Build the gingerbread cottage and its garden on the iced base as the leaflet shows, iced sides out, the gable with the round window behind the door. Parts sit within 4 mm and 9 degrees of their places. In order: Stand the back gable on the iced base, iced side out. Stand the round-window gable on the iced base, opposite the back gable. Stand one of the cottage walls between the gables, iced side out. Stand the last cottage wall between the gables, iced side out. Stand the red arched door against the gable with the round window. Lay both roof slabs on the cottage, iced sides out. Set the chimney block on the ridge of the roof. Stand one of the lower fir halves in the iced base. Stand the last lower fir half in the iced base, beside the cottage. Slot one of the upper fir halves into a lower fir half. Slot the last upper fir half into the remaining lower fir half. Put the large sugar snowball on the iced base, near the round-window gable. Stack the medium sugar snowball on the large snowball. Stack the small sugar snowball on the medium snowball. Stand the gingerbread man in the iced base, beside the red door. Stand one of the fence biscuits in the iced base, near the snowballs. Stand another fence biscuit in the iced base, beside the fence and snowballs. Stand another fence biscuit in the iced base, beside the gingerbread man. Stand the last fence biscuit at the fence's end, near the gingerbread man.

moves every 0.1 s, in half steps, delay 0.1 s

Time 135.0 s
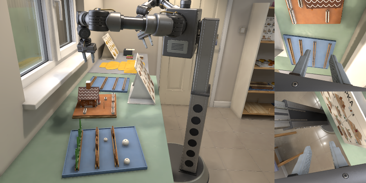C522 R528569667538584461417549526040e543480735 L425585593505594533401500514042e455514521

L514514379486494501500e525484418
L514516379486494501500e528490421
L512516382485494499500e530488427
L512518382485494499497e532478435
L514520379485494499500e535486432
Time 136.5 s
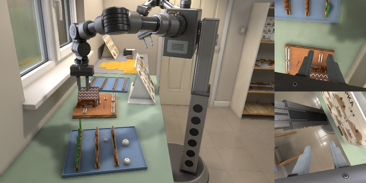C522 R528569667538584461417549526040e543480735 L435600504500600499400500498029e480510474

L514528381485494499497
L513530384485494499500e530512472
L515532383485492499500e529510474
L513532384485492499500e525512477
L513530384485494499500e520514483
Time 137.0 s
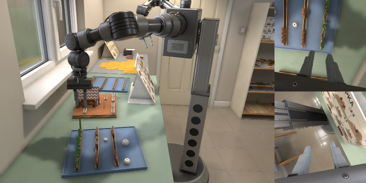C522 R528569667538584461417549526040e543480735 L438608475502599487400501492026e488514466

L513532384485494499500e515518486
L515532383485494499500e512522489
L515536383485494499500e509528494
L513536384485494499500e502528500
L513538386485494499500e497532505
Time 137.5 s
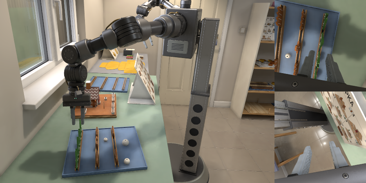C522 R528569667538584461417549526040e543480735 L442616446504597476401501487026e492519463

L511538392485494499500e486536512
L511536409487494499500
L507530435492496500500
L502518465
L499506488
